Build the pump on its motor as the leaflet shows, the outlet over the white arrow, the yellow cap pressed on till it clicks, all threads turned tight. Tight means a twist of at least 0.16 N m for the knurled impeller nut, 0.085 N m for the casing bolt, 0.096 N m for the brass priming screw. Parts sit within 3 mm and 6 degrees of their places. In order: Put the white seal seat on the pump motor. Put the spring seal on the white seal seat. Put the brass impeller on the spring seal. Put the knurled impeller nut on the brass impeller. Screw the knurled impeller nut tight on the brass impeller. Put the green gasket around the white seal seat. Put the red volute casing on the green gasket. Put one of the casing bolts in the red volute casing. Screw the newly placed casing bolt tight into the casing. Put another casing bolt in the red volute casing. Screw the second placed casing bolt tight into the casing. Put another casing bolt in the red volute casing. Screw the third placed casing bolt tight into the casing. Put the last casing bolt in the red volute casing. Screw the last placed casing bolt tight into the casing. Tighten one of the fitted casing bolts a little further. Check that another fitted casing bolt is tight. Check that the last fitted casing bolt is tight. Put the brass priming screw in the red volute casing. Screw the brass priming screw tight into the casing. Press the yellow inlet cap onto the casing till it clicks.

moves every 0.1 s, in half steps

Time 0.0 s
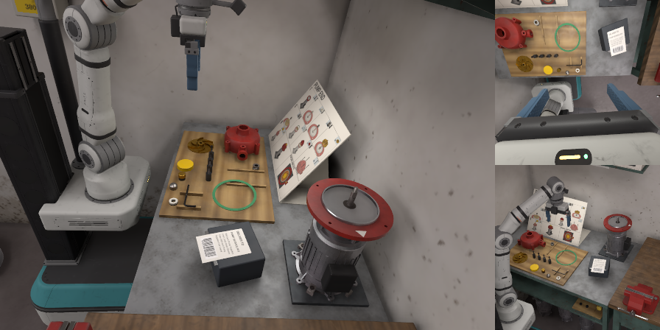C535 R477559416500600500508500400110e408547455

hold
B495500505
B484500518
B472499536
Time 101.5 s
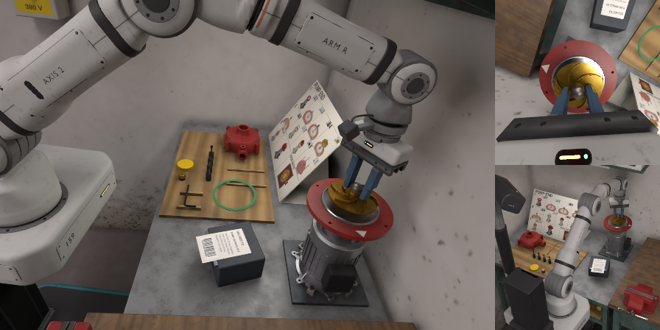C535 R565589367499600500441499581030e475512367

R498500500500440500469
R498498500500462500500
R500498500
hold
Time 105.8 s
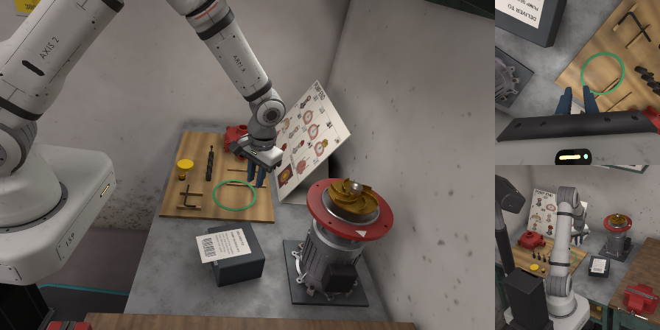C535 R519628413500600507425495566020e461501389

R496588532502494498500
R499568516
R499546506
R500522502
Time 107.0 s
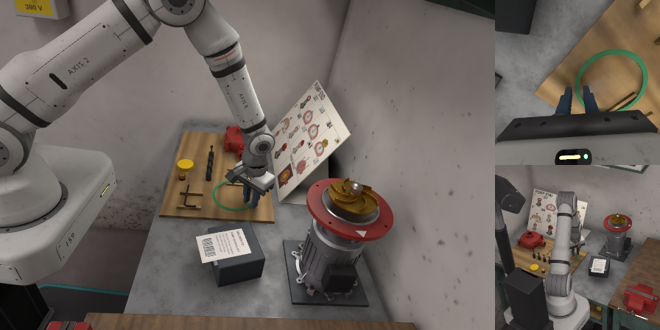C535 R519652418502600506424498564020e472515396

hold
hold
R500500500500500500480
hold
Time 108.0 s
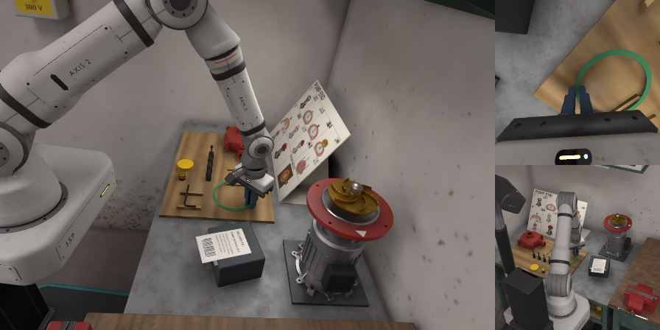C535 R519653418503600506424499564007e472516397

R500478500500498500500
R501454496500494500500
R508430481500482500500
R514418466498470500500
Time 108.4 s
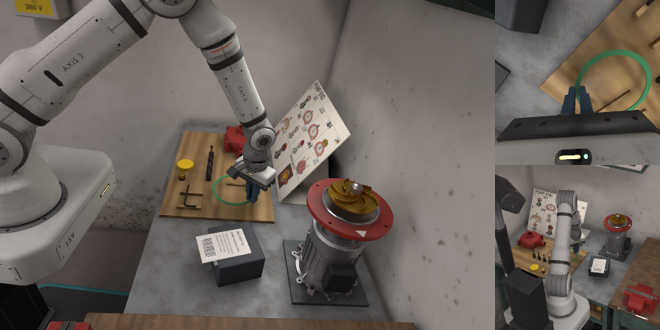C535 R520644416503600506419499559007e469510394

R518412457496460499500
R519412451496456499500
R520412449496454499500
R522414449496454499500
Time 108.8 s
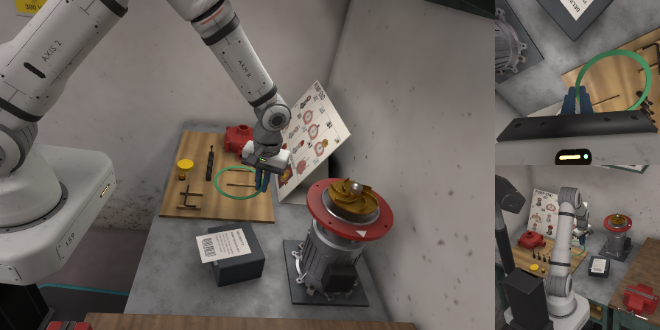C535 R524625406503600505405501531007e461500385

R521414451498454500500
R519414451498454500500
R519414451496454499500
R521414451496454499500
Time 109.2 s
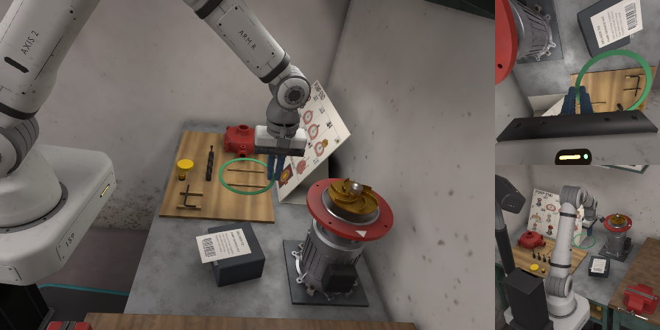C535 R528606395502600504400502496007e454493378

R523414451498452500500
R527416452498452500500
R539422456496448499500
R556432464496444499500
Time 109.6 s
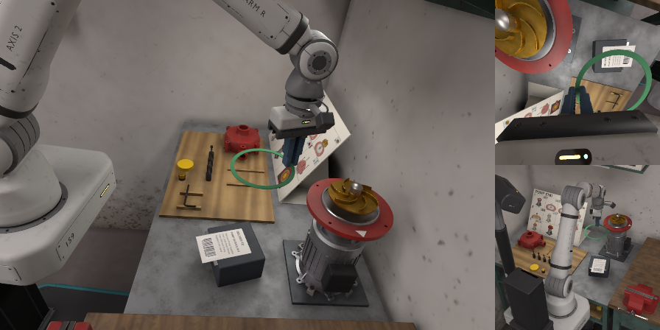C535 R535588385502600503409503459007e451491373

R576450474498444502500
R588468484498444502500
R597486494498448500500
R599498502498452500500
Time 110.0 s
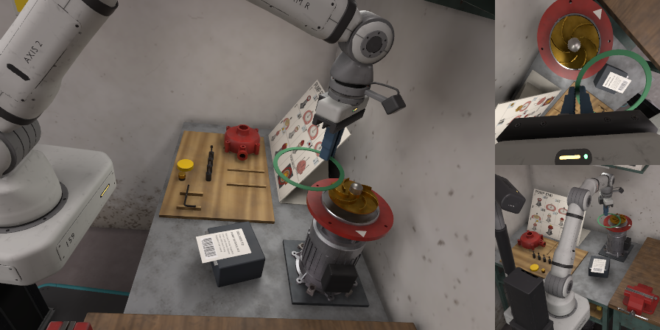C535 R553579381500600502433501426007e464500372

R595502505498456500500
R584506506498460500500
R556514504498472498500
R530522504500486498500
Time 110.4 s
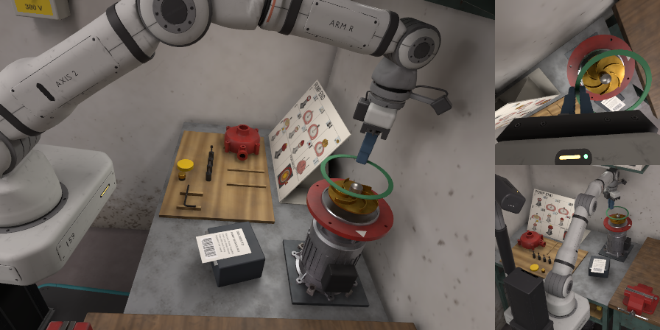C535 R571581382499600500457500410007e479517374

R509514504
hold
hold
hold
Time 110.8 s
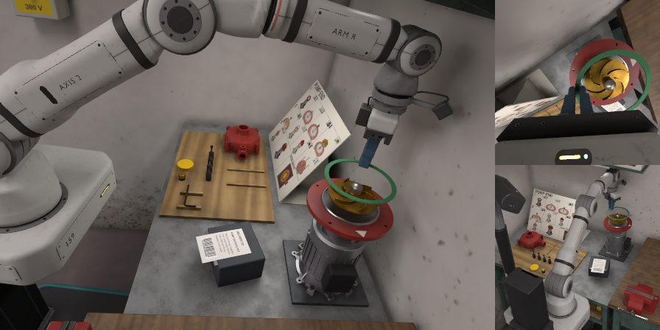C535 R572583382500600501458501409007e480519374

R500508500
R498516498
R498518498
R498518498
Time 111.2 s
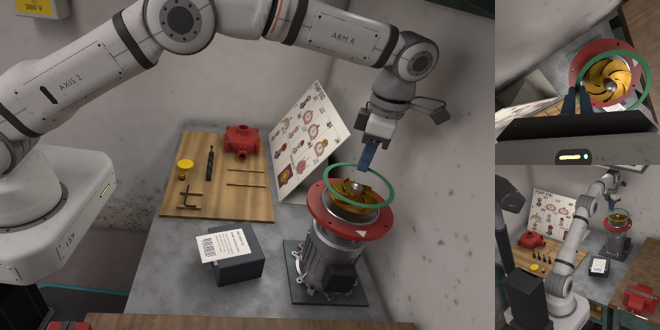C535 R572585382500600501458501409007e480519374

R498526500
R500532500
R500532500
R498532500
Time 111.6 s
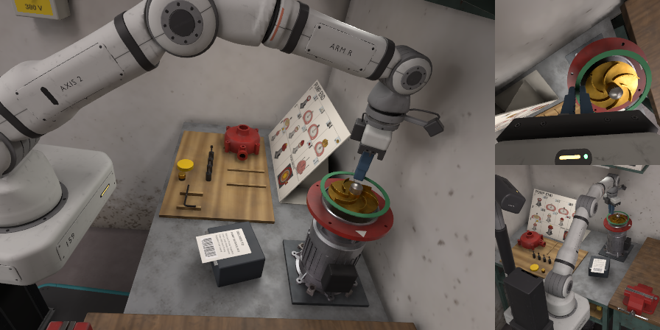C535 R572592382500600501458501409007e481520374

R498528500
R500524500
R500514500
hold
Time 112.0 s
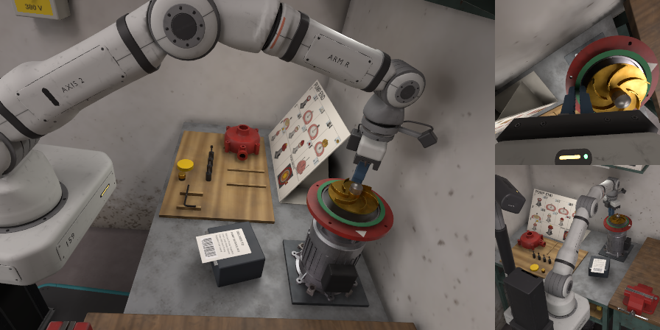C535 R572597382500600501458501409007e481521374

hold
R500500500500500500510
R500500500500500500505
hold
hold
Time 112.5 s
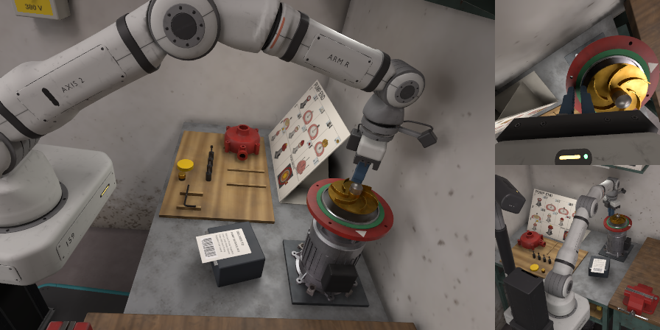C535 R572597382500600501458501409012e481521374

hold
hold
R498500500
R500500500
R500500502
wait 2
R500476500
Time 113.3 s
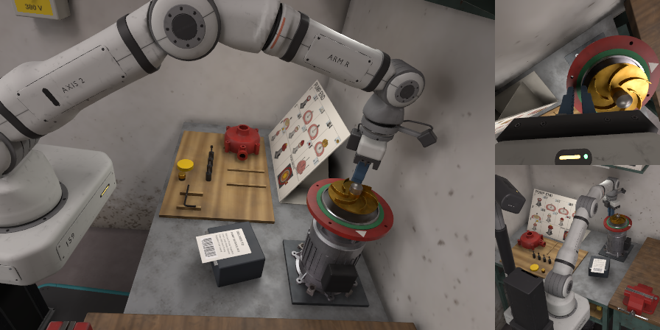C535 R572596382499600501458500409012e482521374

R500450500500500498500
R500432502501500484500
R497428507501498472540
R482436533499496471540
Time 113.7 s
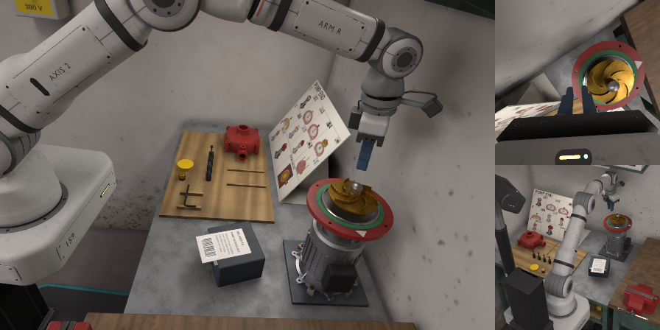C535 R571582384513599501460507409019e475512374

R466456563500494478540
R458482586498492489538
R452502593498490498500
R452522595498490502500
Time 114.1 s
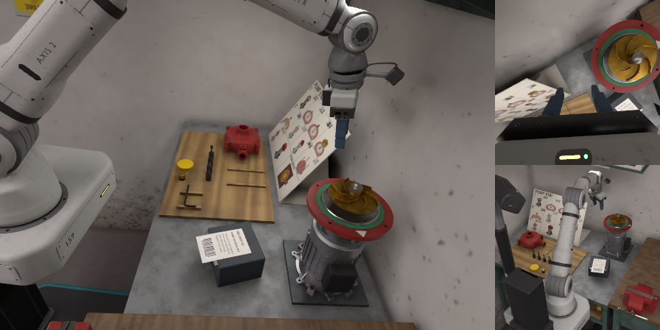C535 R562580402520598501466508406055e463501380

R452534593497490506500
R452538591499490506500
R452542591499490506500
R452542591499490506500
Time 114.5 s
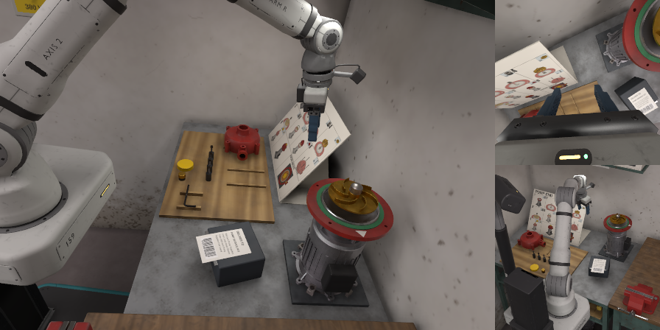C535 R551588422516599501473505404062e461501389

R452542591499490506500
R452544591499490506500
R452542591499490506500
R452542591499490506500
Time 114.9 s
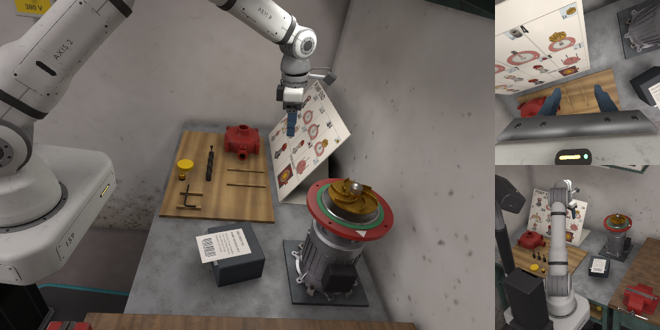C535 R541598442512599500480503402062e460504399

R452544591501490506500
R454542591501490506500
R453542589499490506500
R453544589499490506500
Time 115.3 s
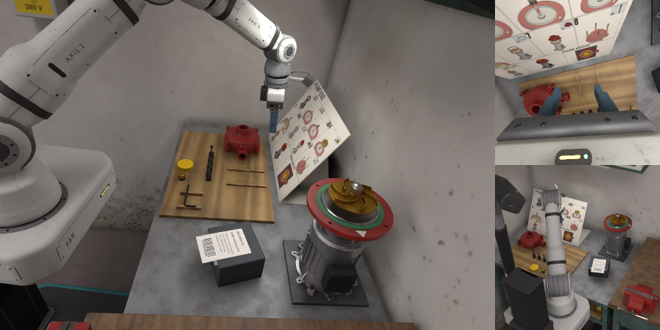C535 R531607462508600500487501401062e459510410

R452542591501490504500
R452542591501490504500
R453542589499490506500
R453544589499490506500
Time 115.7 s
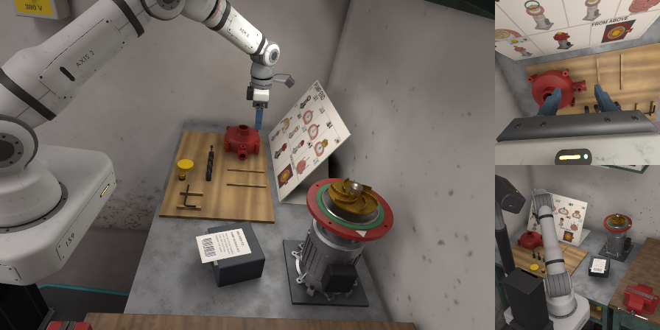C535 R521617481504600500495500400062e458518422

R453544589501490506500
R454540585501490504500
R459540578501492504500
R472538554501494504500
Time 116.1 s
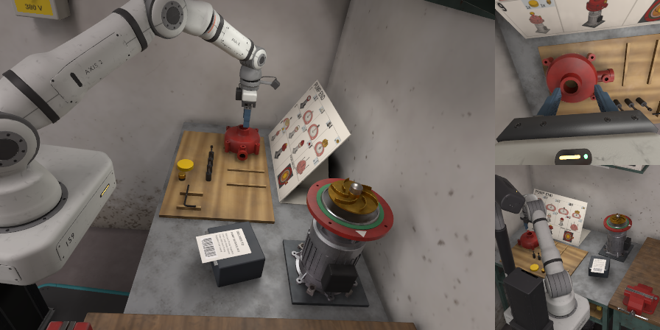C535 R512626499500600500502500400062e457530434

R487532526
R497518507
hold
hold
hold
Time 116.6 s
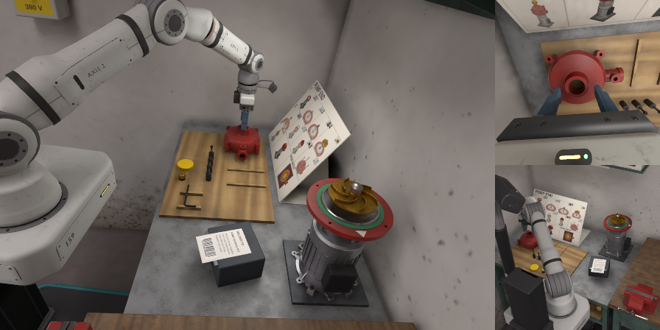C535 R511629501499600500502500400062e457534436

R500516500
R500530502
R500536502
R502530502
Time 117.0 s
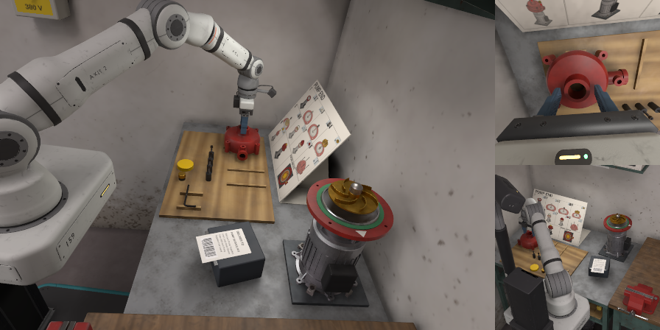C535 R511634501499600500502500400062e457537437

R500518500
hold
hold
R500498500500500500460
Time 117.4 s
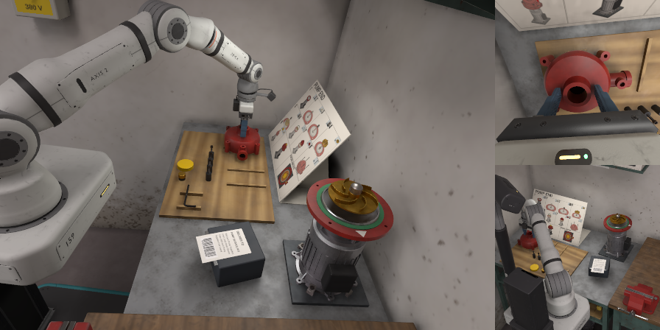C535 R511637501499600501502501400062e458538438

R500500500500500500460
R500500500500500500460
R500498500500500500460
R500498500500500500490
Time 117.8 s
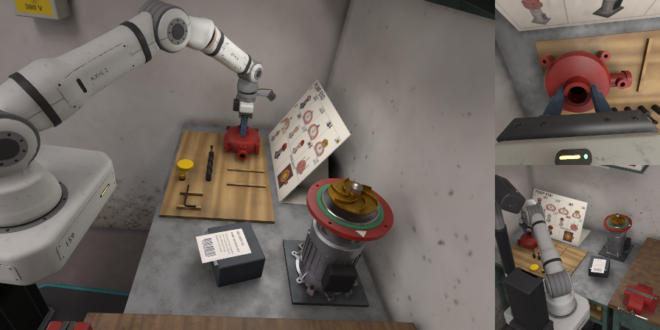C535 R511637501499600500502500400048e458538438

R500498500500500500490
R500498500500500500490
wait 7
R500496500
hold
hold
R500474498
R503450493
R510428467501500496500
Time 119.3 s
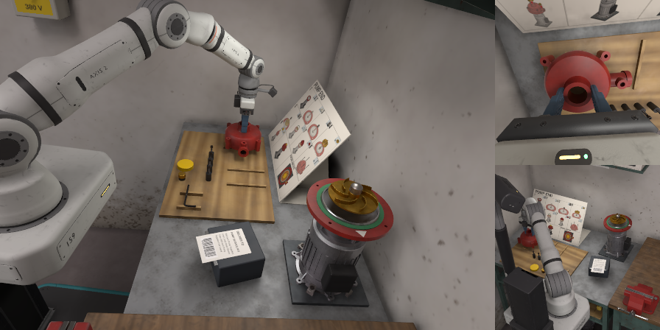C535 R512631500499600501502501400048e457536437

R514420437499500494500
R517422418499500494500
R520432414499498494500
R520438412500500492500
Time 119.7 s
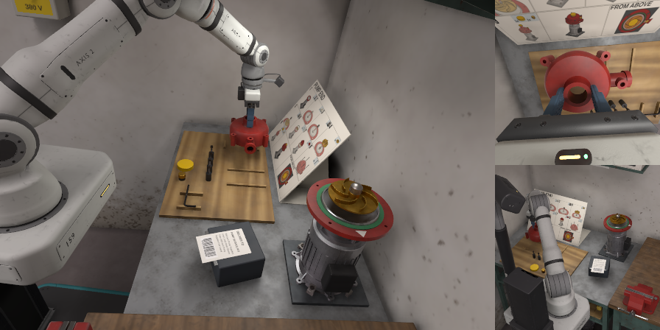C535 R516617483505600501503501400048e455518426

R520438412500500492500
R519436410499500494500
R521436410499500494500
R521438410500500492500
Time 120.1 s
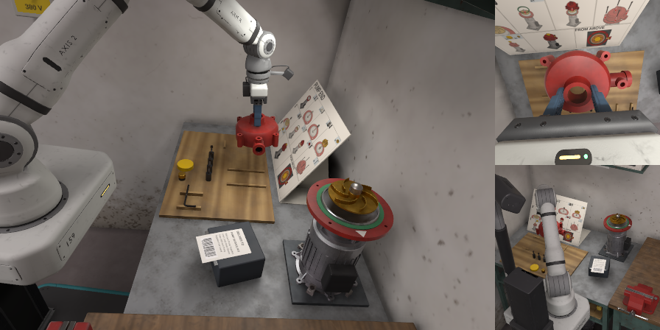C535 R520605463510600501503501400048e452505412

R520438412500500492500
R520436412497500493500
R520436412497500493500
R519438410500500492500
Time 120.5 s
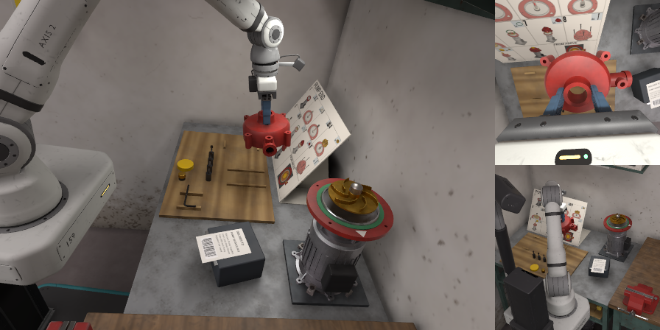C535 R524593444515599501503500400048e447495400

R519438410500500492500
R521438410500502492500
R520438412500502492500
R520438412500500492500
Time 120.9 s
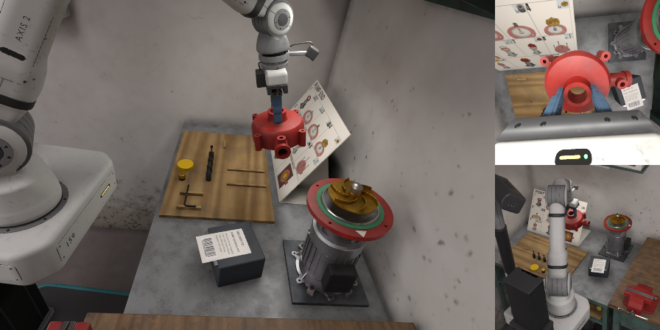C535 R529581425521598501503501400048e441488389

R521438410500500492500
R525442409500500492500
R529446410500500492500
R535454409498500491500
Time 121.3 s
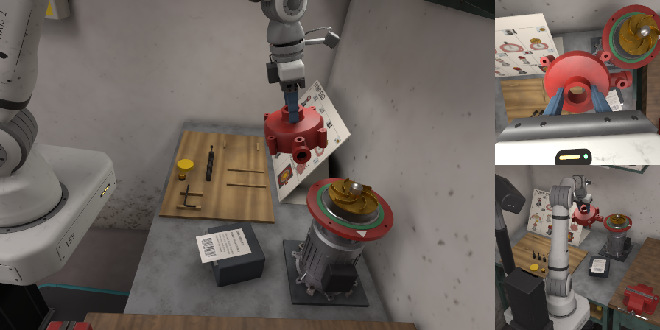C535 R535570405526597502503501400048e437484379

R542462408498500491500
R549472410500500492500
R555478411500502490500
R559486411500502490500
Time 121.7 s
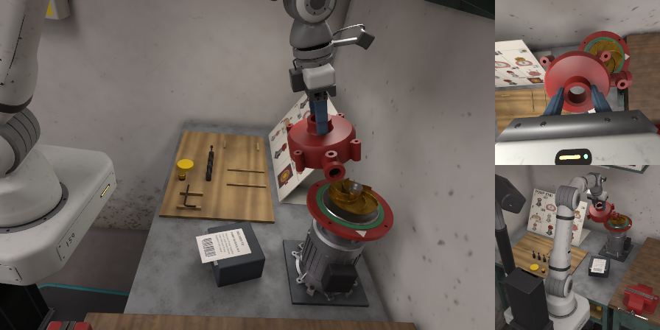C535 R546566386531595501503501400048e439484373

R559490413500500492500
R558492419500500492500
R554494427498500491500
R536504450
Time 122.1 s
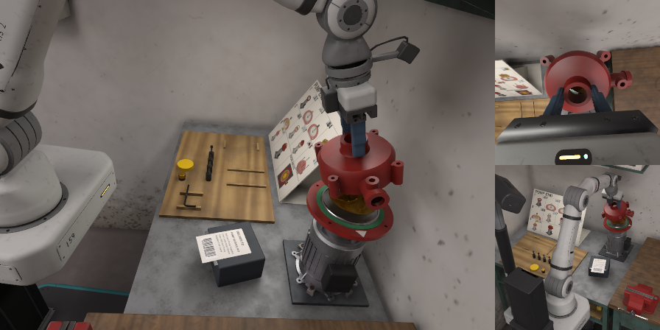C535 R558566369536593501503500400048e447488368

R517512475
R503508493
R498498500
hold
hold
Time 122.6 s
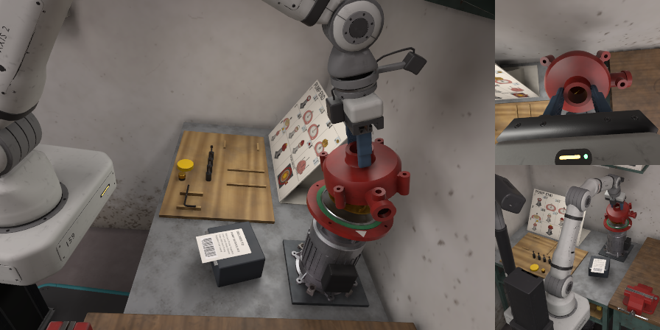C535 R560569367536593501503500400048e450490366

R498492502501500496500
hold
R498496500498500500500
R500506500499502506500
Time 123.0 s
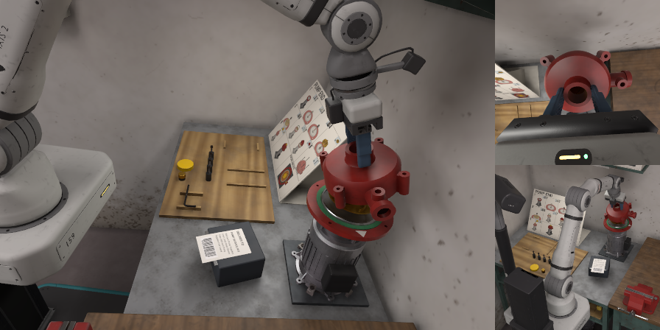C535 R560569367536593501503500400048e450490366

R504512501500502512500
R506512499499500516500
R508506500499500518500
R508506500498500520500
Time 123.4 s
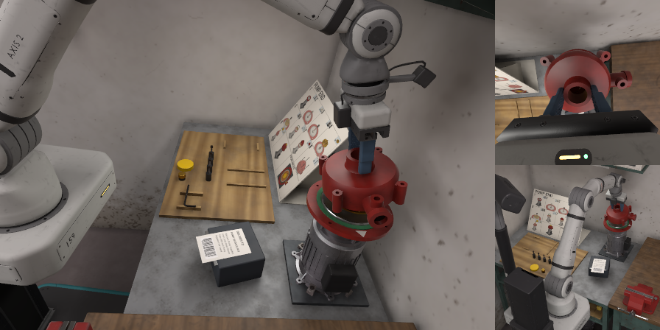C535 R561573367524597501502500400048e457495366

R510504500498500522500
R510504500500500522500
R510502500500500520500
R508502500499500516500
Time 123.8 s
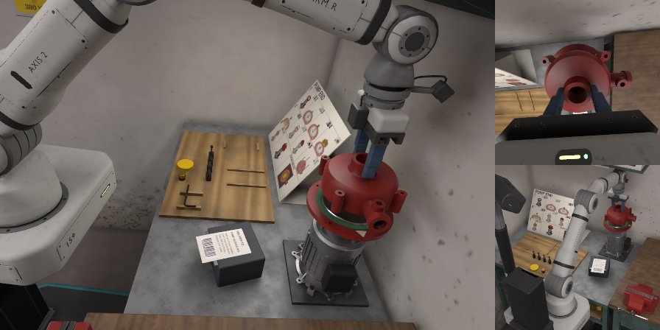C535 R564575367506600501502501400048e468504366

R504506501498500510500
R500516502499500504500
R498520500
R498522500
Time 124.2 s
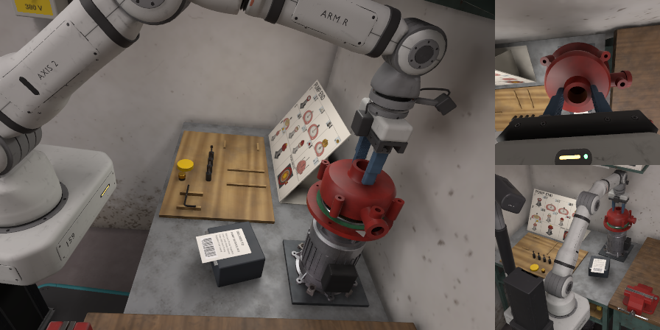C535 R565579367501600501502501400048e472508367

R498514500
hold
hold
hold
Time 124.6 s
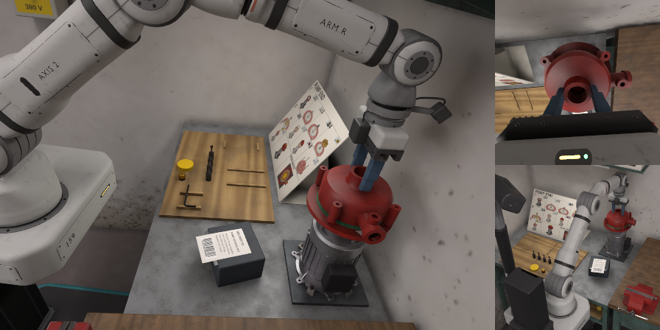C535 R565582367501600501502501400048e473509367

R498492500
R498492500500500502500
R496496499
R498500500500500502500
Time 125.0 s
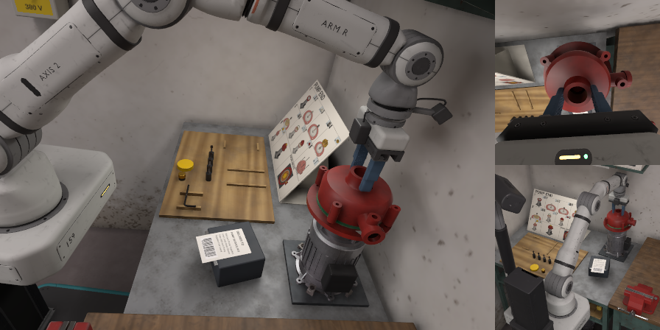C535 R565583367500600501502501400048e473509367

R496500499
R498500500
R498498500
R498496500
hold
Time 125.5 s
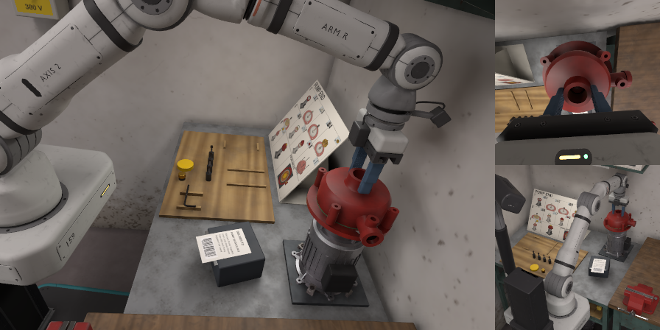C535 R565584367499600501502501400048e474510367

hold
R498500500500500500514
hold
hold
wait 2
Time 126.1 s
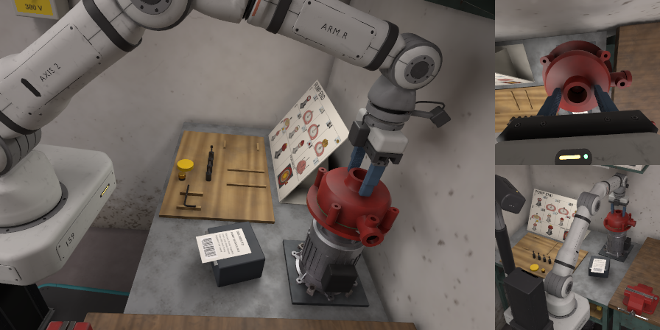C535 R564583367500600501502501400062e474510367

hold
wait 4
R500502500
hold
hold
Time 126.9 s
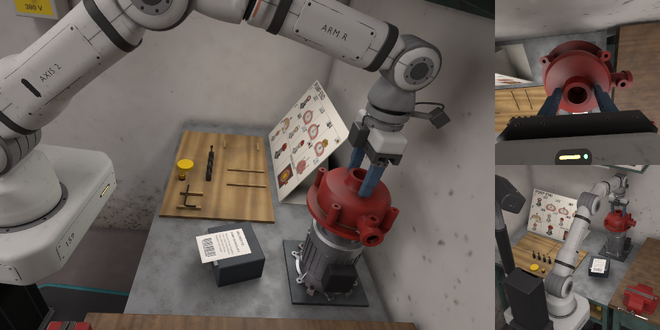C535 R564584367499600501502501400062e474510367

hold
R498478500500500498500
R498458500499500494500
R498454500500500480500
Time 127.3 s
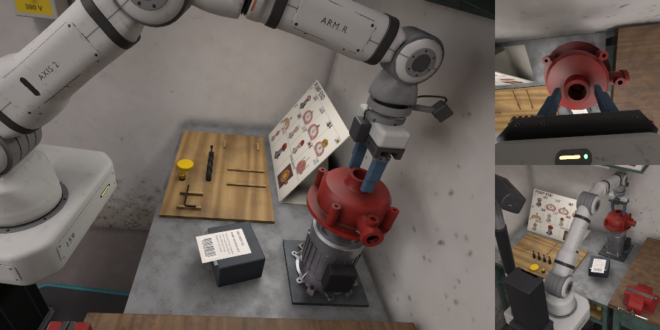C535 R564580367502600500502500400062e472508367

R495464505502500470460
R472474527499506473460
R448484551497512481460
R432498569498516491500
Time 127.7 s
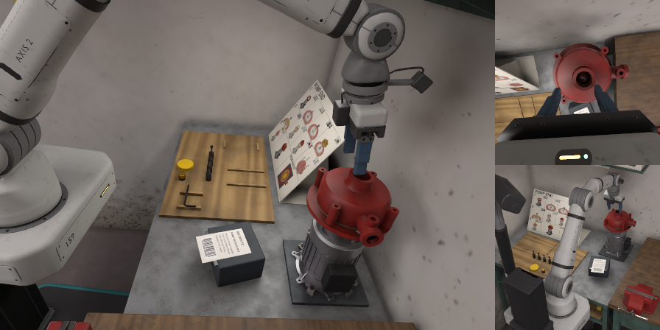C535 R559575373520598499497499400062e457495369

R426512570496520497500
R430532568496520497500
R432546569496518497462
R433554565498518498500
